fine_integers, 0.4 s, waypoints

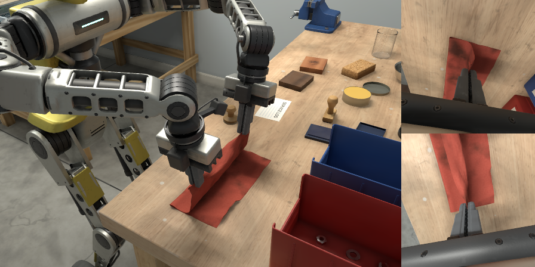R 547 -181 87, 0 17 -98, 100 1 0, 2. L 546 25 87, 1 -24 -97, 100 0 1, 2. Camera 850 -600 569, -46 67 -58, 84 55 -3
54661,-18078,8720,-21248,-21359,-1897,234,54585,2470,8741,20915,20835,-2509,240

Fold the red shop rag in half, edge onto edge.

53288,-18127,8899,-21210,-21306,-1831,407,53198,2440,8984,20993,20880,-2479,415
